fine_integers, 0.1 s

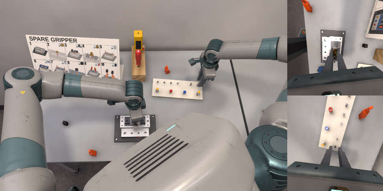R 525 -425 58, 0 0 -100, 96 -29 0, 26. L 423 -47 96, 0 0 -100, 100 -9 0, 14. Base. Camera 72 36 1053, 42 -15 -90, -31 -95 1
52521,-42498,5820,-25202,-18755,-75,2604,42331,-4714,9623,-23143,-21230,31,1444,0,0,0

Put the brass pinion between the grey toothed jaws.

52518,-42468,5843,-25202,-18756,-77,2604,42393,-4627,9074,-23141,-21235,36,806,-8,0,-1
